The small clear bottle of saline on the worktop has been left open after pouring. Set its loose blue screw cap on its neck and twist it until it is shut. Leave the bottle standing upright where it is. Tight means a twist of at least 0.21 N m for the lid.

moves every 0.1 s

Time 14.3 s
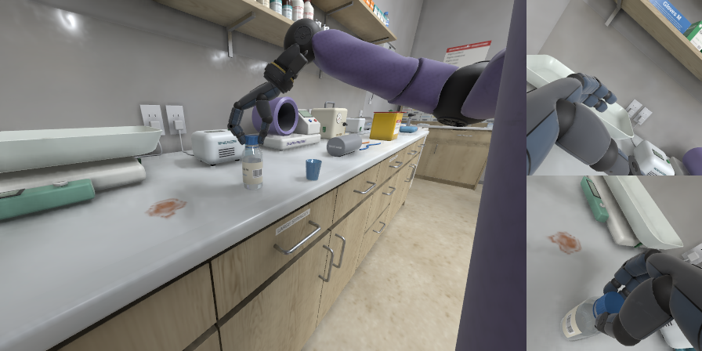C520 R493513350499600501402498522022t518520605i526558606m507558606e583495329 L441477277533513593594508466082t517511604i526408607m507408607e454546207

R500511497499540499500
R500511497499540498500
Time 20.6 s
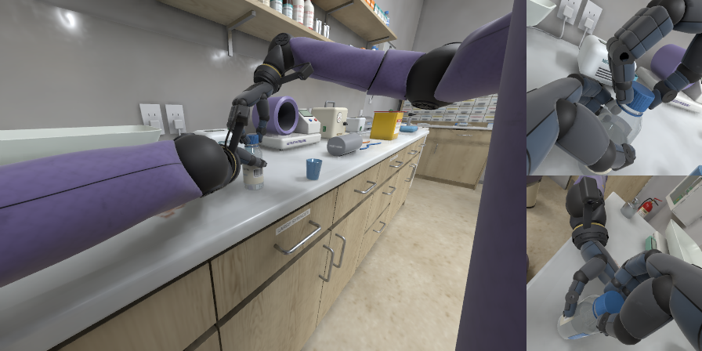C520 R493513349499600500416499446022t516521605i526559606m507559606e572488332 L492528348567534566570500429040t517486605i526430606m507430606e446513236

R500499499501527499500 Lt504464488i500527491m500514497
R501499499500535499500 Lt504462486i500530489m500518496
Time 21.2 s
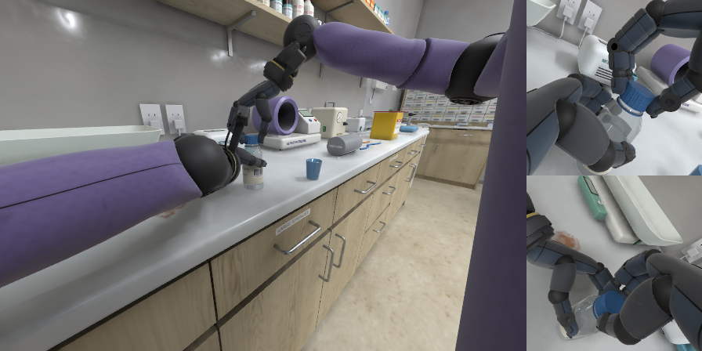C520 R493513349500600500403500525022t516521605i526559606m507559606e585486329 L492528348567534566570500429038t517485606i526431606m507431606e446513236

R500499499500540500500
R500499499501538500500
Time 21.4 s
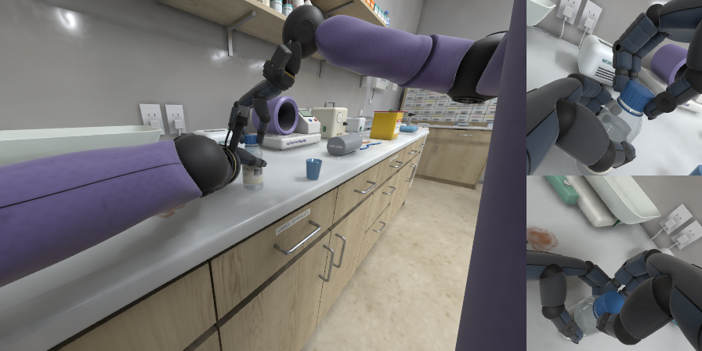C520 R493513349500600500411500546022t516521605i526559606m507559606e586485329 L492528348567534566570500429038t517485606i526431606m507431606e446513236

R499499499501534500500
R499498499500529500500
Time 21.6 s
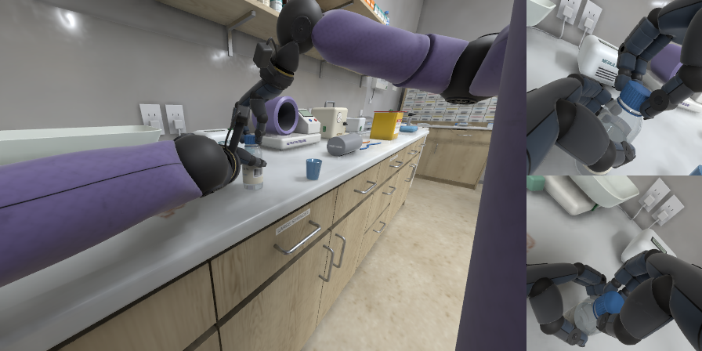C520 R493513349500600500430500571022t516521605i526559606m507559606e584486330 L492528348567534566570500429038t517485606i526431606m507431606e446513236

R500498499500526500500
R500499499501525500500
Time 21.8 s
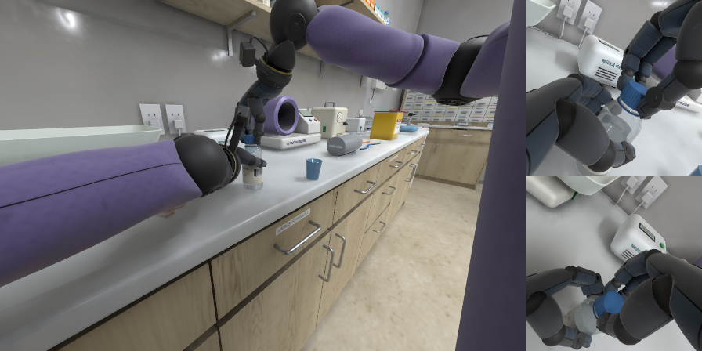C520 R493513349500600500445500583022t516521605i526559606m507559606e581486330 L492528348567534566570500429038t517485606i526431606m507431606e446513236

R500499498501525500500e482499504
R500498498501525500500
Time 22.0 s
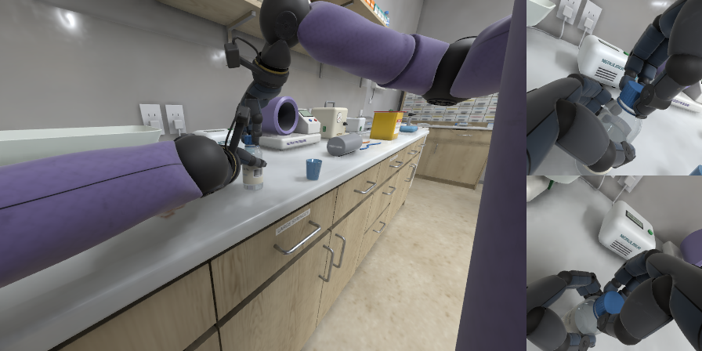C520 R493513349500600500457500590022t516521605i526559606m507559606e577486331 L492528348567534566570500429038t517485606i526431606m507431606e446513236

R500498499501526500500t507537483
R500499499501525500500
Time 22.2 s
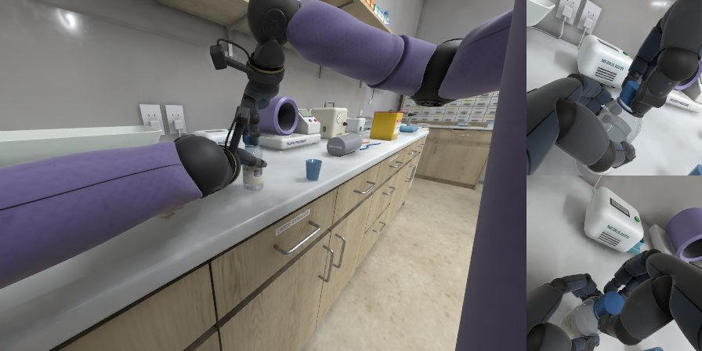C520 R492514349500600500480500598022t514521605i526559606m507559606e573487332 L492528348567534566570500429038t517485606i526431606m507431606e446513236

R500499499501518500500
R500498499500512500500
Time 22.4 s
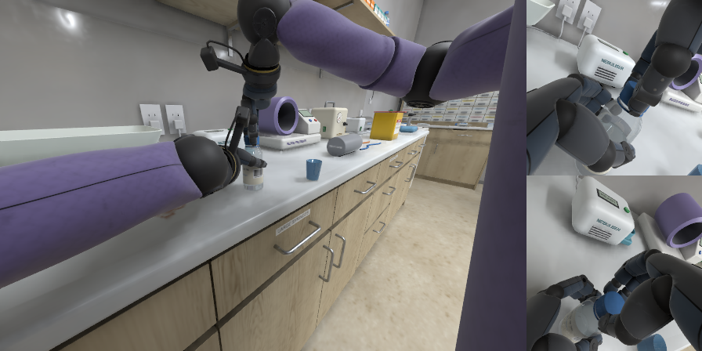C520 R493514349500600500491500600022t514521605i526559606m507559606e569487332 L492528348567534566570500429038t517485606i526431606m507431606e446513236

R500498498500498500500 L500498498500500500500
hold
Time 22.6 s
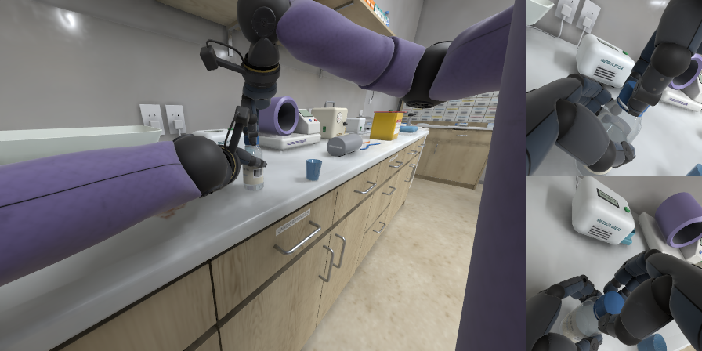C520 R493514349500600500488500599022t515521605i526559606m507559606e569487332 L492528348568534565569500428038t517485606i526431606m507431606e446513236

hold
hold
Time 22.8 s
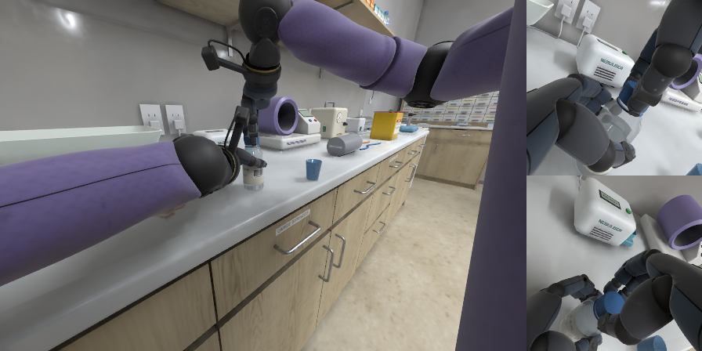C520 R492514349500600500487500599022t515521605i526559606m507559606e570487332 L492528348567534565570500428038t517485606i526431606m507431606e446513236

hold
R500498499501502500500t509537482
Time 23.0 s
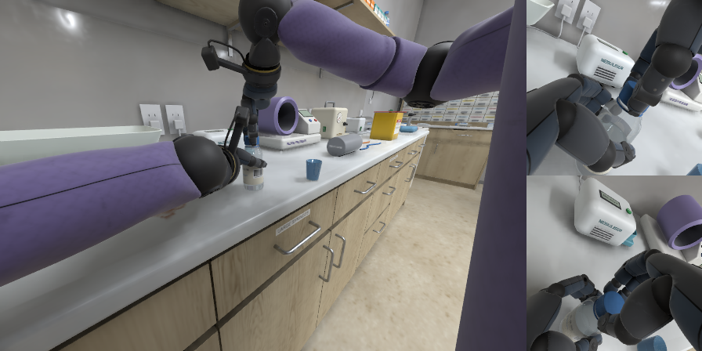C520 R492514349500600500487500599022t515521605i526559606m507559606e570487332 L492528348567534565570500428038t517485606i526431606m507431606e446513236

R500498499501504500500
R500498499500506500500
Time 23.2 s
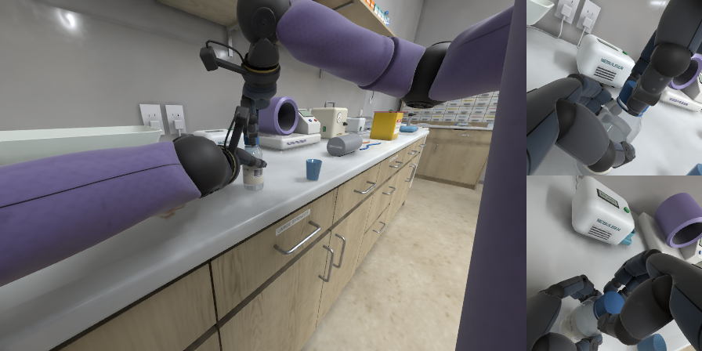C520 R492514349500600500489500599022t515521605i526559606m507559606e569487332 L492528348567534565570500428038t517485606i526431606m507431606e446513236

R500498499500507500500
R500498498501506500500
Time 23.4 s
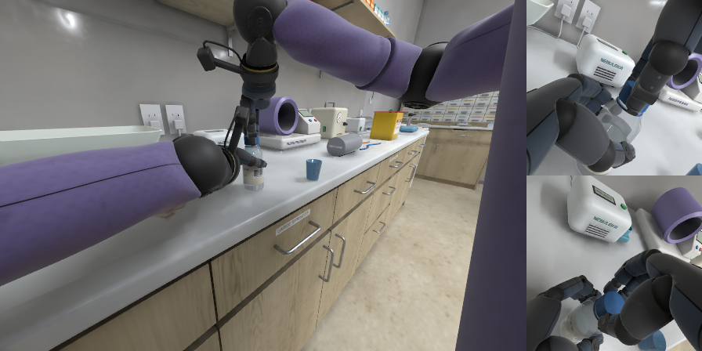C520 R492514349500600500495500600022t514521605i526559606m507559606e568487333 L492528348568534565569500428038t517485606i526431606m507431606e446513236

R500498498501505500500
R500498499
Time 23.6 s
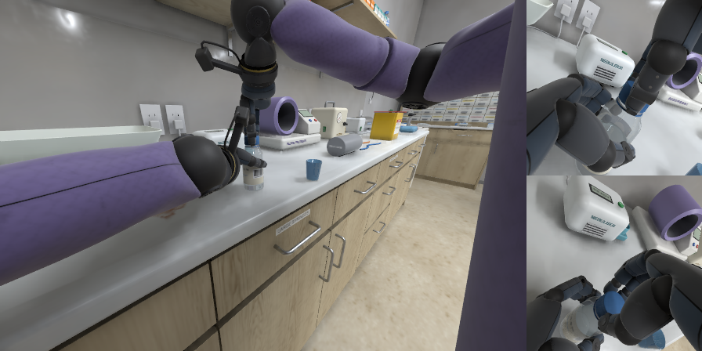C520 R492514349500600500497500600022t514521605i526559606m507559606e567488333 L492528348568534565569500428038t517485606i526431606m507431606e446513236

R500498499500502500500
hold
